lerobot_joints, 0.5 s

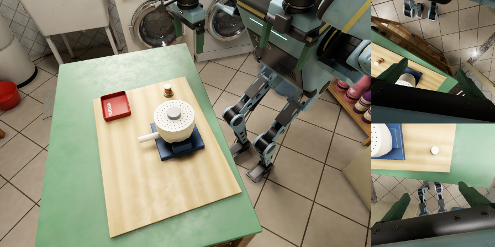R joints 147 33 -88 110 -63 97 -100, 413 -117 1072, 0 0 -100, 0 -100 0, 110. L joints 159 44 -81 120 133 -104 85, 319 168 1148, 1 0 -100, 0 100 0, 110. Torso joints 361. Base. Camera 799 463 1536, -31 -52 -80, -83 56 -4
{"right_j1.pos": 147.5, "right_j2.pos": 32.9, "right_j3.pos": -88.5, "right_j4.pos": 110.3, "right_j5.pos": -62.8, "right_j6.pos": 96.9, "right_j7.pos": -100.4, "right_grip.pos": 100, "left_j1.pos": 158.9, "left_j2.pos": 43.7, "left_j3.pos": -80.9, "left_j4.pos": 120.2, "left_j5.pos": 133.3, "left_j6.pos": -104.3, "left_j7.pos": 84.5, "left_grip.pos": 100, "t1.pos": 361.1, "forward.pos": 0.0, "left.pos": 0.0, "turn_left.pos": 0.0}

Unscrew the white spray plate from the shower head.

{"right_j1.pos": 147.7, "right_j2.pos": 33.5, "right_j3.pos": -88.2, "right_j4.pos": 111.2, "right_j5.pos": -62.6, "right_j6.pos": 96.8, "right_j7.pos": -100.1, "right_grip.pos": 100, "left_j1.pos": 159.3, "left_j2.pos": 43.2, "left_j3.pos": -80.7, "left_j4.pos": 120.4, "left_j5.pos": 133.8, "left_j6.pos": -104.2, "left_j7.pos": 85.3, "left_grip.pos": 100, "t1.pos": 361.1, "forward.pos": 50.4, "left.pos": 39.1, "turn_left.pos": 0.1}
